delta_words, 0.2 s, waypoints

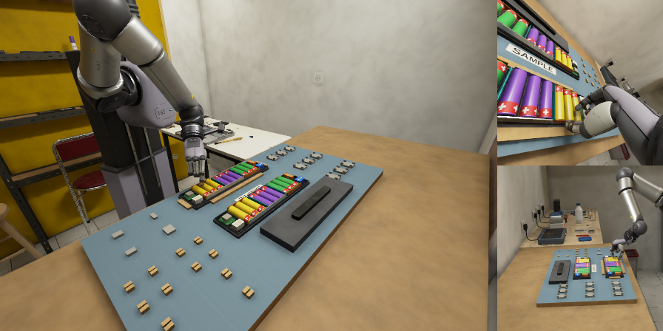R -140 301 541, 3 99 -17, 17 -17 -97, 13, tips 13 21 104, 13 57 105, 6 36 62, -9 34 56. Base. Camera 350, -2 44 90, 100 4 0

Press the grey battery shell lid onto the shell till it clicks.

R right 12 up 11 near 3 tipaway 0 close 1t500501501i500500500m500501499r500500500 B500500500
